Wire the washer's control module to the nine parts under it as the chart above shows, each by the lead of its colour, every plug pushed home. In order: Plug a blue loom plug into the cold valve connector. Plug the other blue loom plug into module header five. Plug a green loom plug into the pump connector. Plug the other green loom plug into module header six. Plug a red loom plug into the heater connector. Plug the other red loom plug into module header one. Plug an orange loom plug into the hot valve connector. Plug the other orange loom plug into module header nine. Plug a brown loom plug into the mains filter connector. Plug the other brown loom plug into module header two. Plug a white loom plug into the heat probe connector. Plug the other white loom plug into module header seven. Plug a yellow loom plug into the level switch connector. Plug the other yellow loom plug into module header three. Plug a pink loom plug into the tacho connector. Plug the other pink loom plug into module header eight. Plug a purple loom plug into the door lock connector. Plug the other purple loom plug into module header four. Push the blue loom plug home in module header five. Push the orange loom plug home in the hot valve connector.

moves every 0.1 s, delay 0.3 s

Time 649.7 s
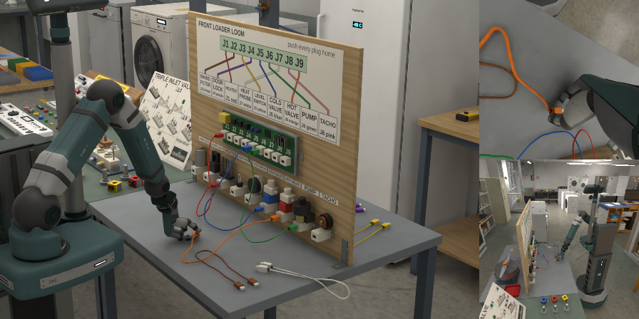C519 R461741767579551534441577525011t515527624i517563625m507544570e411616707

Ri499506500
Ri499505501
hold
hold
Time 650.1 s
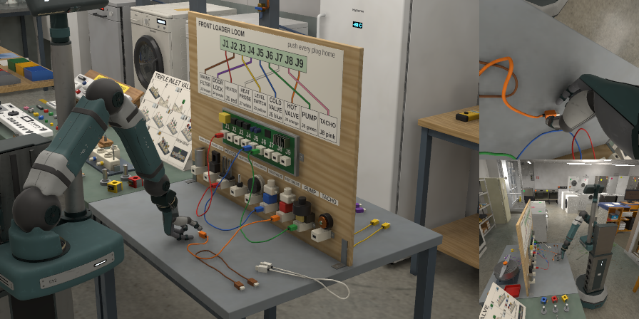C519 R462740767579550534441577525018t515523624i515569625m507544574e410615706

R497491499i500504501
R494481498500499500500
R492473499500498500500i501499500
R494480499i501497500
R497492500
Ri500498500
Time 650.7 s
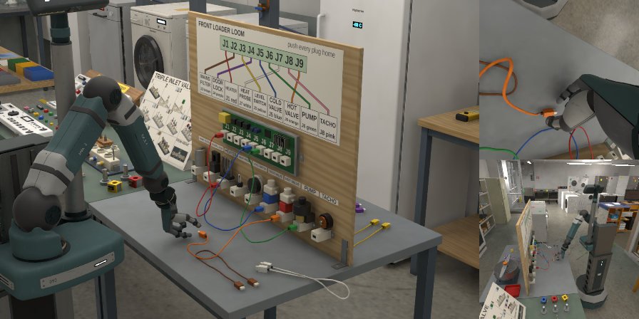C519 R460736766579551534441577524020t515523624i515574626m507544574e409612704

hold
hold
hold
hold
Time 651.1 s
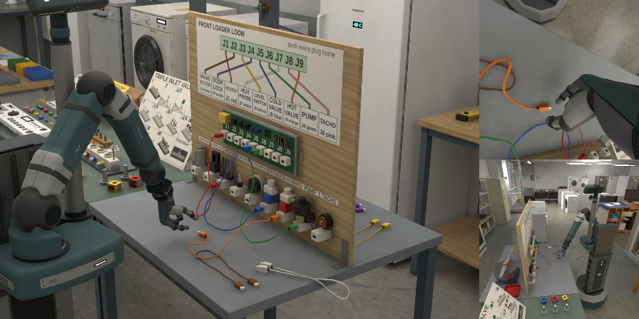C519 R458731766579551535440577523019t515523624i516571626m507544574e406609701

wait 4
R502498500503508503500
R504497501506516507500
R504496502508522510500
R505496501509524511500
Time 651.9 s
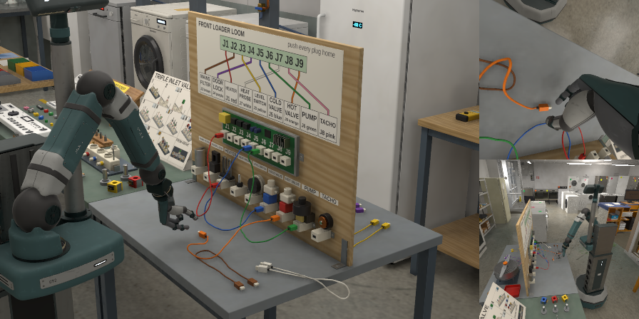C519 R458731766579551535440577523019t515523624i515571626m507544574e406609702

R505496501509525512500
R505495502509525512500
R506495502510525512500
R506496501510525511500
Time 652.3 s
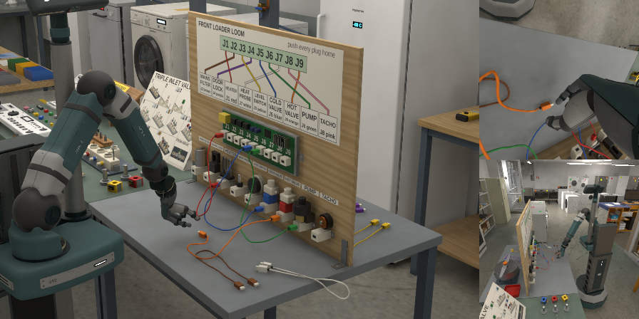C519 R460730766580558517442565549019t515523624i515571626m507544574e407609701

R506496501510525512500
R507496501510526512500
R507495501510525512500
R507495500510525511500
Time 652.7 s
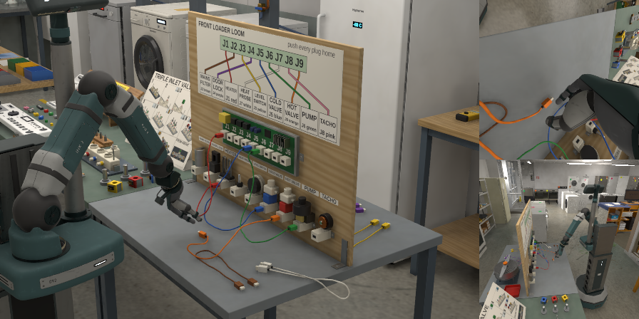C519 R463728766571570497457546577019t515523624i515571626m507544574e408609700

R507496500510525511500
R507496500510525511500
R507497500511525512500
R506499501511525512500
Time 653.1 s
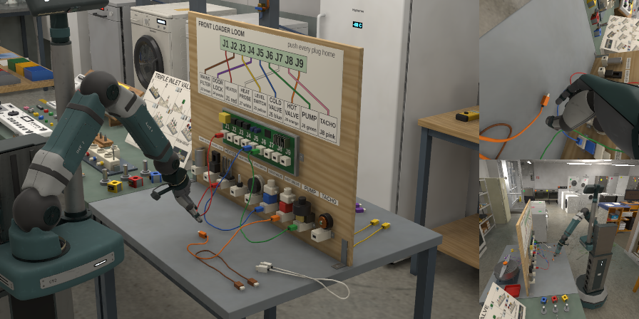C519 R465727766554583485484528595019t515523624i515571626m507544574e409609699

R505502502511524512500
R505504503512524511500
R505505503512524512500
R505505502512524512500
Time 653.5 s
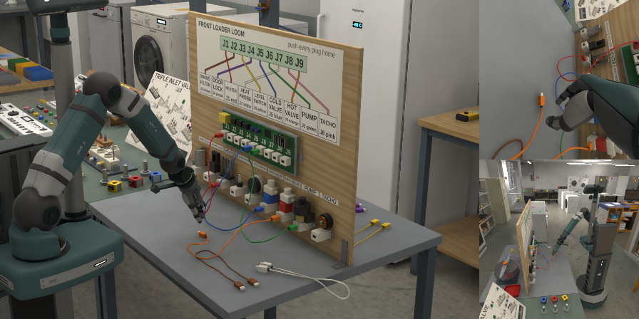C519 R467726766535592482513514598019t515523624i515571626m507544574e411609698

R505505502512524512500
R505505502512524512500
R505506502512524512500
R504509502512523512500
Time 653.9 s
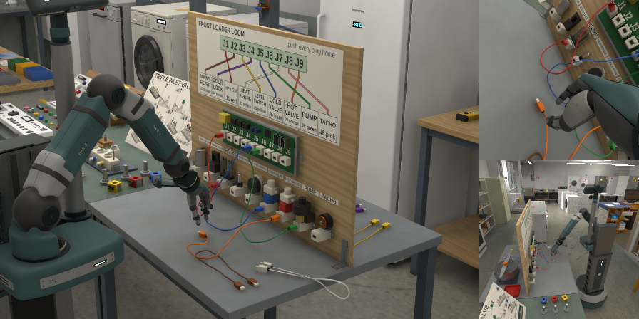C519 R468729767510599492551501586019t515523624i515571626m507544574e413611699

R502520502510517509500
R501530503506511506500
R500528502503505503500
R499518501
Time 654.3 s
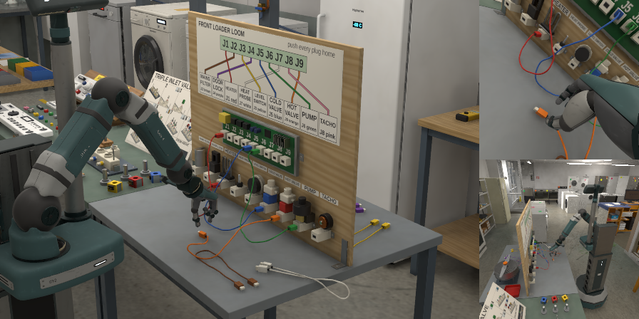C519 R470732769492599510578499563019t515523624i515571626m507544574e416613700

R499507500
hold
hold
R502500501
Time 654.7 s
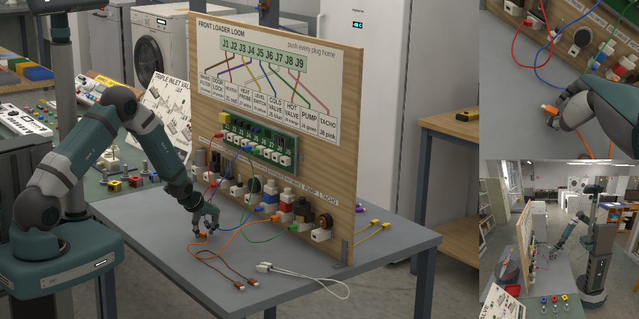C519 R470742770488598517584500555019t515523624i515571626m507544574e420620704

R504500503
R505498504
R505495504
R504494504
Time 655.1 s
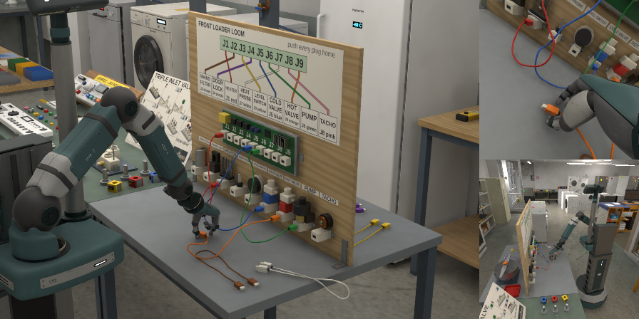C519 R470743771488598517584500555019t515523624i515571626m507544574e420620704

R505495504
R506496505
R506497505
R505498505500501500500
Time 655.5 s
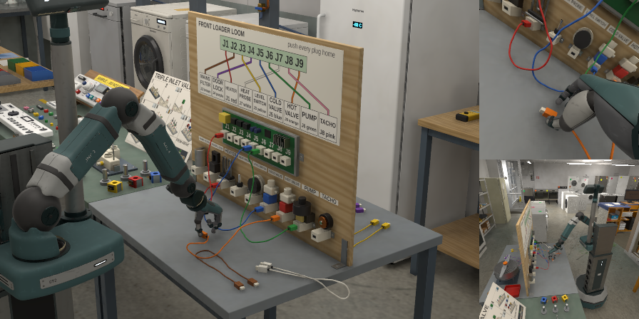C519 R472741772489598517584500555019t515523624i515571626m507544574e420621704

R505500505
R506501505
R505501504
R503501502
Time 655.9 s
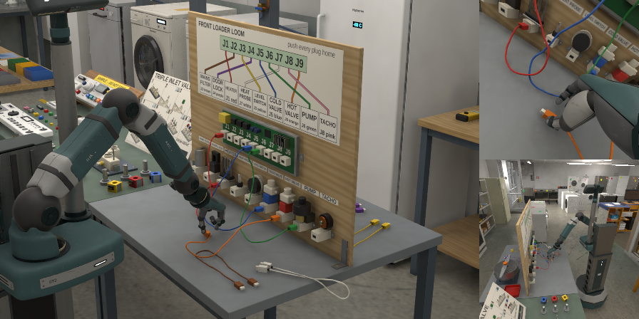C519 R474740775488598517584500555019t515523624i515571626m507544574e421621705

R502501501
R501498501
R500495500
R499489499
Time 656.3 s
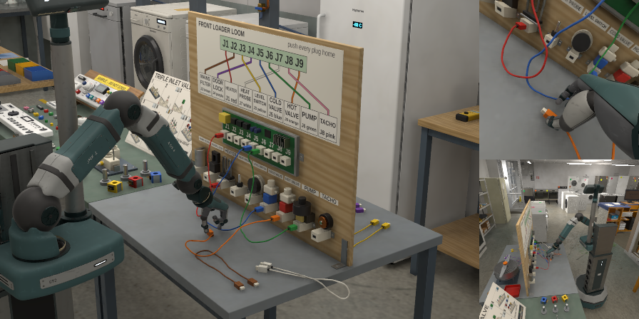C519 R476740776488598517584500554019t515523624i515571626m507544574e422623705

R498486498
R499490499
R499497500500500500500
hold
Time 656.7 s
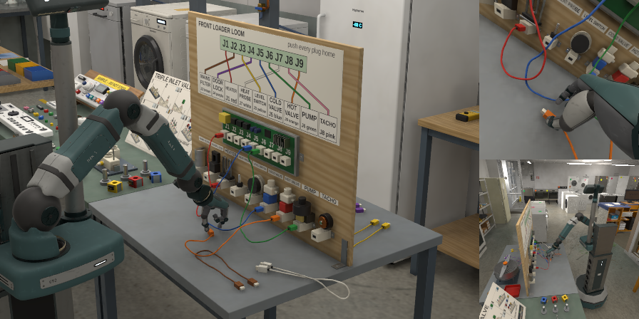C519 R477738776489598517584500554019t515523624i515571626m507544574e421622705

hold
R505503504
R509506507
R507507505
